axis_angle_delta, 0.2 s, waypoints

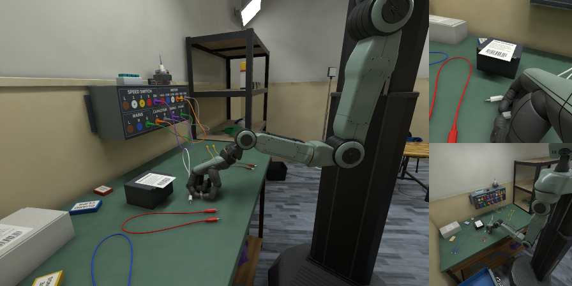R 482 -357 799, 41 15 -90, 34 -94 0, 0, tips 22 41 129, 25 68 130, 8 52 83, -13 49 73. Base. Camera 868 90 1173, -69 -67 -28, -69 73 -3

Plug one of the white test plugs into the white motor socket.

position: -0.1 0.0 0.1; rotation: 0.00 0.00 1.00 3.5; gripper: 1.0; thumb: 0.1 -0.6 0.0; index: -0.1 1.0 0.0; middle: 0.0 0.0 0.4; ring: 0.0 -0.1 0.5
base: 0.0 0.0 0.0
